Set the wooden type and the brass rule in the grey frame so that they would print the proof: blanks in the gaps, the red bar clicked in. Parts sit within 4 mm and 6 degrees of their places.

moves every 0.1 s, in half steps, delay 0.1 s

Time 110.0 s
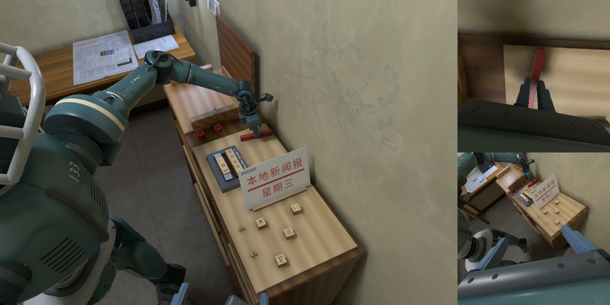C548 R489619283503565576599510487110e438629207 L511707460518598504521500402015e434620451

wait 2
L499492502
L497482500
L497464500
L495452494501502498500
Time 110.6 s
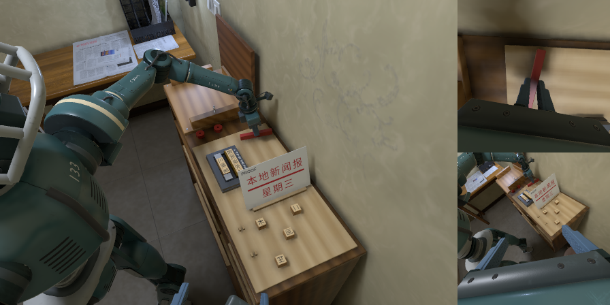C548 R489619283503565576599510487110e438629207 L510704460518598504521500402015e433619451

L480450474508514496500
L457458451518532493500
L443468433529552492500
L435478424533566493500e435472513
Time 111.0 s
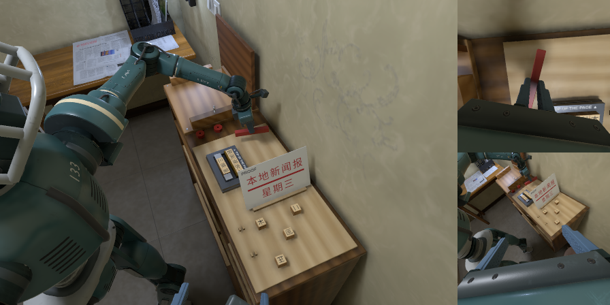C548 R489619283503565576599510487110e438629207 L504695453523597510506509401015e425614454

L432486417534574498500
L430490413528578504500
L427496411513578515500
L424500409498580526500
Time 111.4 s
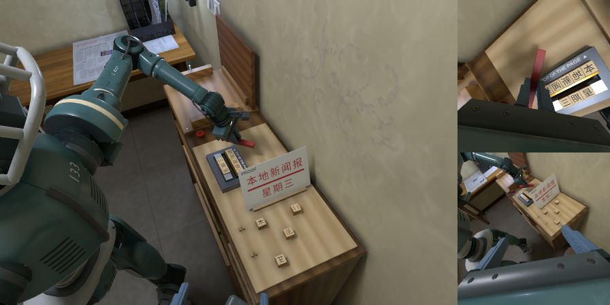C548 R489619283503565576599510487110e438629207 L490692436530594517455530416015e413608455

L426506413483580532500
L430510418473576532500
L451514439474558523500
L472514461479538514500
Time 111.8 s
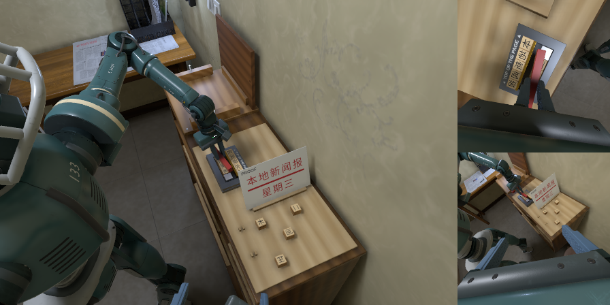C548 R489619283503565576599510487110e438629207 L475693418513599493413508451015e410605455

L489510481487518507500
L496504495
hold
hold
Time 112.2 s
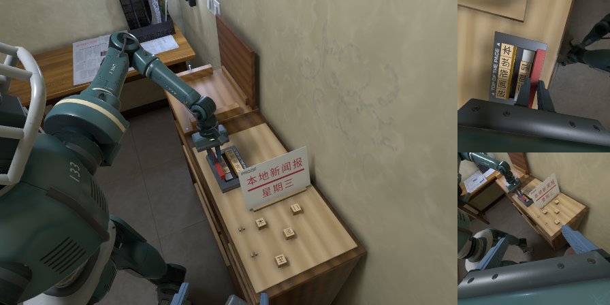C548 R489619283503565576599510487110e438629207 L473695415508598484408501462015e411606455

L500510500503500500500
L501520498504500501500
L501524498
L504522501
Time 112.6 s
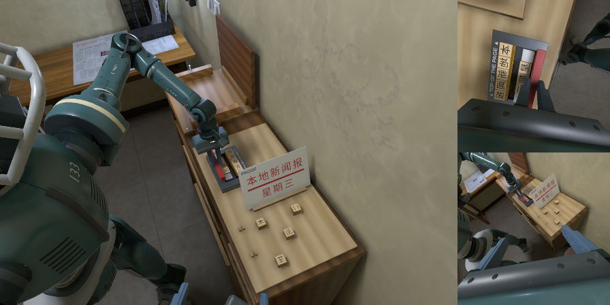C548 R489619283503565576599510487110e438629207 L473698415507599486408501462015e412606455

L508514503
L510506503
L514500505
L515500507
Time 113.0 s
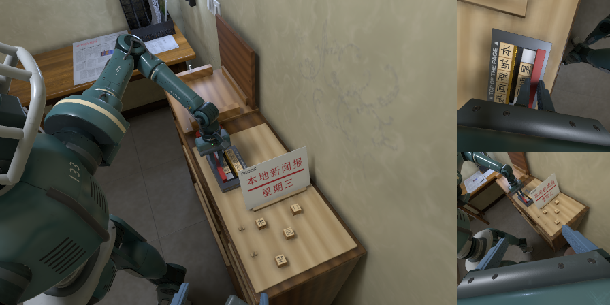C548 R489619283503565576599510487110e438629207 L475700415507599486408501462015e415608455

L511500506498500499500
L509502505497500498500
L505504504492500497500
L500506503488500496500
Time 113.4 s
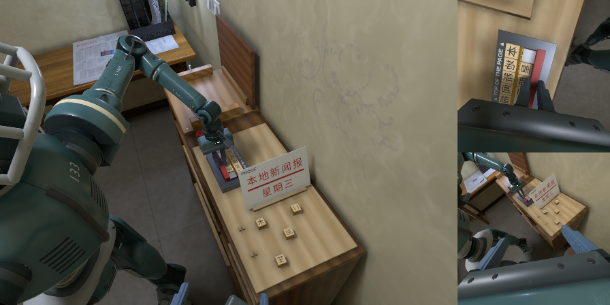C548 R488619283503565576599510487110e438629207 L477700416508598484408501461015e416608455

L498504506
L497502508
L499502504504500501500
L500504503508500503500
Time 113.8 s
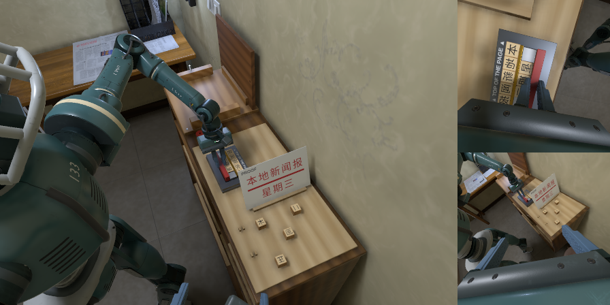C548 R489619283503565576599510487110e438629207 L476701417510597479408501461015e414607455

L500506503510500503500
L500506503509500502500
L500504503506500502500
hold
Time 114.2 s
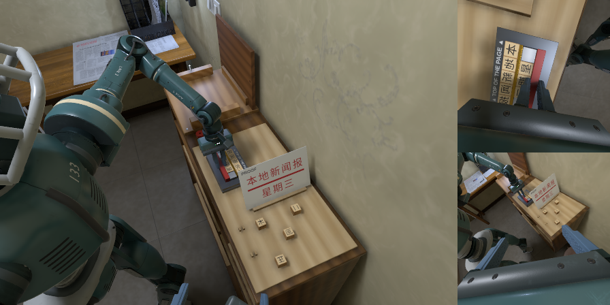C548 R488619283503564576599510487110e438629207 L476702417508599485408501461015e416609455

hold
L500502503502500501510
L500502503503500500505
hold
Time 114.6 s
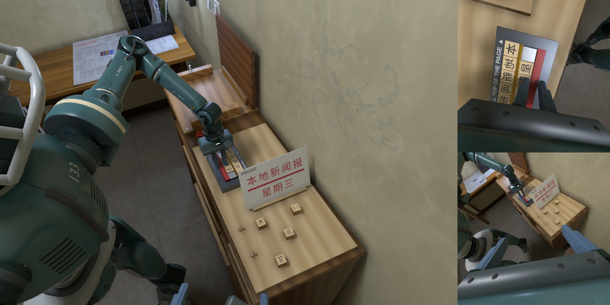C548 R488619283503565576599510487110e438629207 L476702417507599485408501461024e416609455

hold
L498502499503500502480
L495498496514500508500
L494494495526500512500
